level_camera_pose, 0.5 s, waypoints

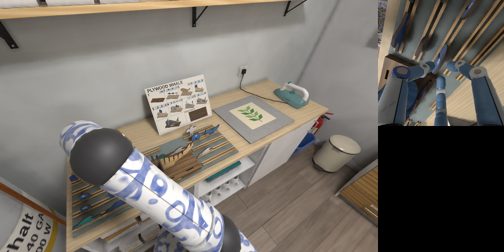R -360 622 357, 0 100 0, -50 0 87, 26, tips 0 -21 146, 18 10 146, -18 11 146. Base. Camera 731, 0 68 74, 100 0 0
R410655339500600500450500587026t500500500i500500500m500500500 B500500500

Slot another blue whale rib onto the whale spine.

R410660339501600500450501587011t500508500i493496500m505497500
